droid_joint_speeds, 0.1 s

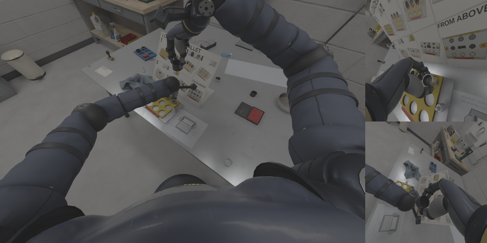R joints 87 35 -63 111 68 -90 47, 526 -74 1089, 0 0 -100, 92 40 0, 31, tips 15 23 124, 24 69 126, 6 69 125, -10 43 56, -22 42 51. L joints 67 5 -86 71 32 -70 66, 620 -58 798, 1 7 -100, -99 12 0, 32, tips 15 -22 124, 23 -69 126, 6 -69 126, -10 -41 60, -22 -41 54. Torso joints 660. Base. Camera 117 -13 1356, 50 -10 -86, -19 -98 0

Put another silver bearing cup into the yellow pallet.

[0.00, -0.01, 0.00, -0.01, 0.00, 0.00, 0.00, 0.83, 0.000, 0.000, 0.000, 0.000, 0.000, 0.000, 0.000, 0.000, 0.000, 0.000, 0.000, 0.000, 0.000, 0.000, 0.000, -0.05, -0.02, -0.01, -0.07, -0.04, 0.06, 0.00, 0.82, 0.000, 0.000, 0.000, 0.000, 0.000, 0.000, 0.000, 0.000, 0.000, 0.004, -0.009, -0.017, -0.002, -0.001, -0.010, 0.000, 0.000, 0.000, 0.00]
